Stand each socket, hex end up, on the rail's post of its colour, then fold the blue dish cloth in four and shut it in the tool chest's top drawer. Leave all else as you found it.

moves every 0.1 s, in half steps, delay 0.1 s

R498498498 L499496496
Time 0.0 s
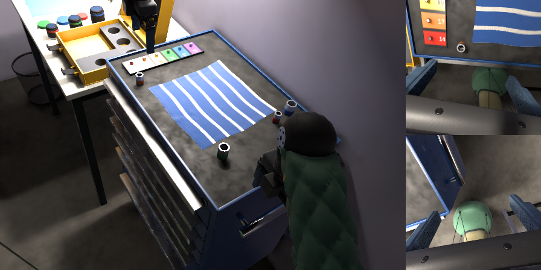C549 R549645335500600500543500410110e540617212 L470630455500600500543500410110e351592494

B500504496
B501515486
R498496498 L498498500 B503527475
B504533470
B503532472
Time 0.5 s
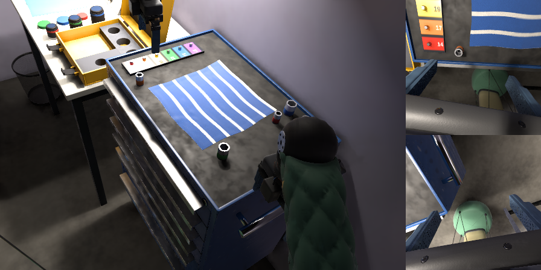C549 R548645332500600500538500408110e535617211 L475629456500600500538500408110e356593499

B502521481
hold
hold
hold
hold
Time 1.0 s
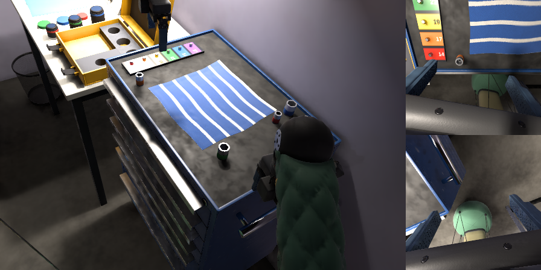C549 R547645331500600500534500406110e526617209 L480630458500600500534500406110e365592508

hold
hold
hold
hold
hold
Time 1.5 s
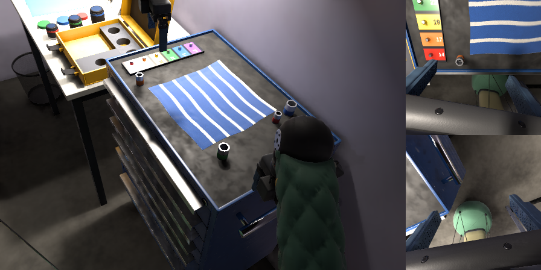C549 R547645332500600499534499406110e527617210 L480630459500600500534500406110e364593508

hold
L513504478500498500460
L528516459500496500460
L545524440500494500460
L555528425500494500500
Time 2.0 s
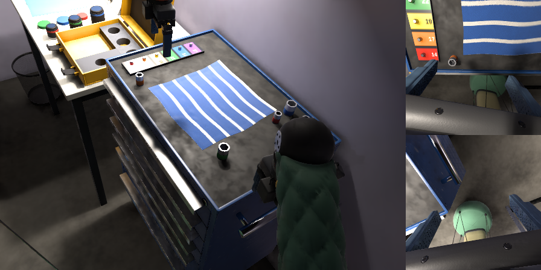C549 R547645332500600500534500406110e527617210 L484632454500600500536500407098e369592508

L561532414500492500469e605490484
L559532413500492498500e604490480
L558530415500492498500e604492476
L558530417500492498500e607498473
L560532416500492500500e609500469
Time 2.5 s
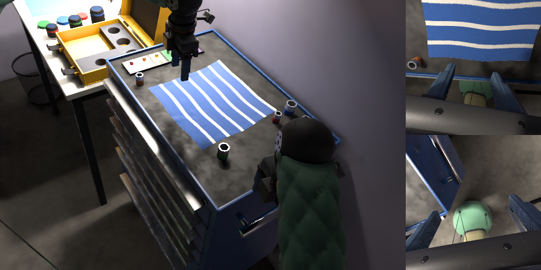C549 R547645332500600500534500406110e527617210 L499641433500600500542500409056e391590504

L560532416500494500500
L560532418500494498500
L558532415500492498500
L558532415500492498500e604508452
L558530417500492500500e600506449
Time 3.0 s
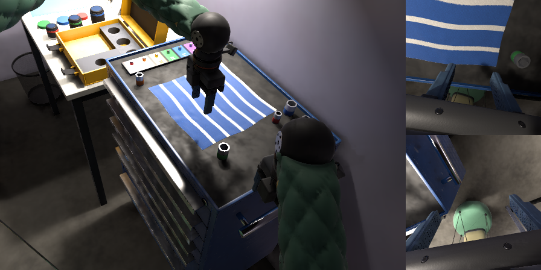C549 R547645332500600500534500406110e527617210 L515650412500600500549500413056e416590495

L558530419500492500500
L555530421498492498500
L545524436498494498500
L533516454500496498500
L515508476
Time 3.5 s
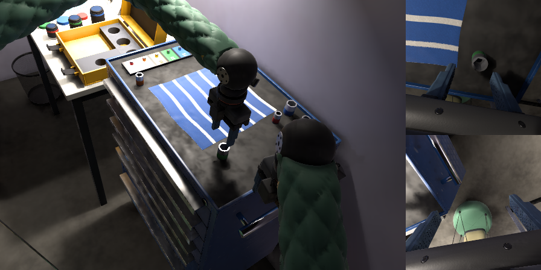C549 R548645331500600500534500406110e527617210 L528658393500600500554500416056e438592483

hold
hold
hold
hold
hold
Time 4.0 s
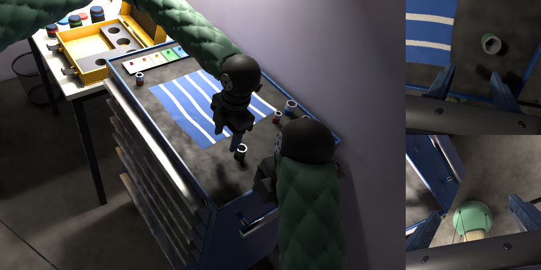C549 R547645331500600500534500406110e527617210 L530659391500600500554500416056e441593480

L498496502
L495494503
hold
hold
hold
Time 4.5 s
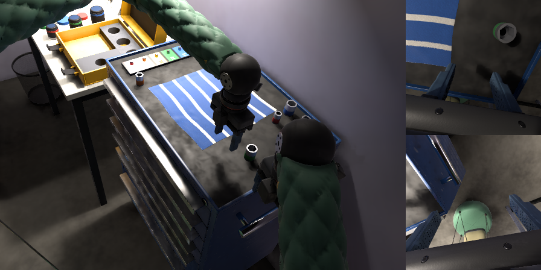C549 R547645331500600500534500406110e527617210 L530659391500600500554500416056e441593481

L520498501
L542498500e536504473
L566498501e547508464
L578496503e552510459
L568498502e548512460
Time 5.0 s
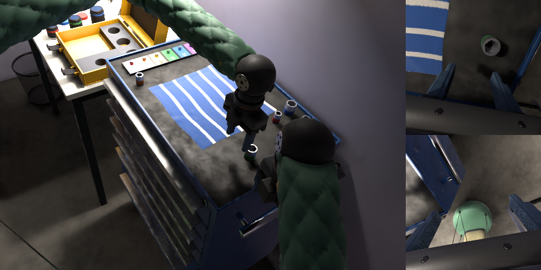C549 R547645331500600500534500406110e527617210 L540659391500600500554500416056e445592477

L550498501e539512467
L524496501e525512479
L506494501e514506488
hold
hold
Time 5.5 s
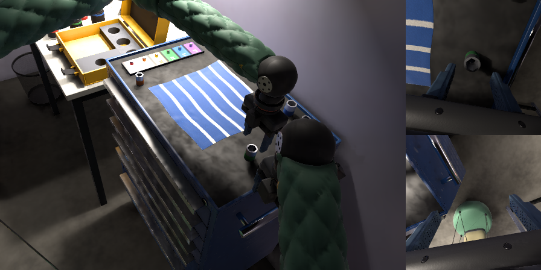C549 R547645331500600500534500406110e527617210 L549659391500600500554500416056e451593472

hold
hold
L497516504
L497534506
L497548506
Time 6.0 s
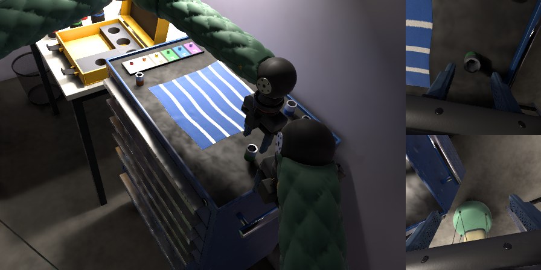C549 R547645331500600500534500406110e527617210 L549661391500600501554500416056e451593472

L497548504
L498546502
L498536502
L496518499
L496506501
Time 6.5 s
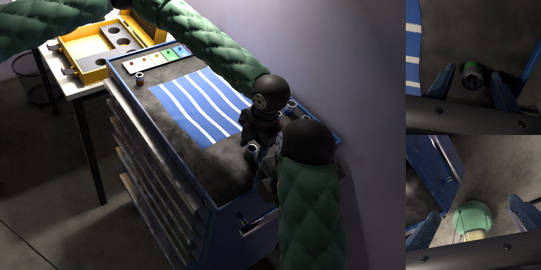C549 R547645331500600500534500406110e527617210 L549672392500600500554500416056e452599472

hold
L498496502500500500464
hold
hold
hold
hold
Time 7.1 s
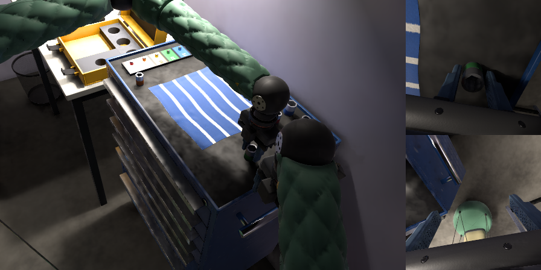C549 R547645331500600500534500406110e527617210 L549672392500600500554500416031e452600472

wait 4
L496470501
L495442503
L487416518e489468507
L472414539e473468520
L458434569e452480538
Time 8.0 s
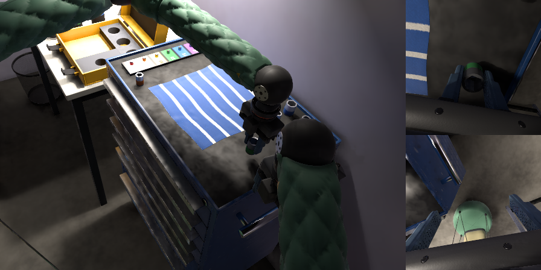C549 R547645331500600500534500406110e527617210 L548664393500600501554500416031e450595473

L445468589e437496550
L441494601e430510553
L441496603e428512551
L439498601e425510548
L440496597
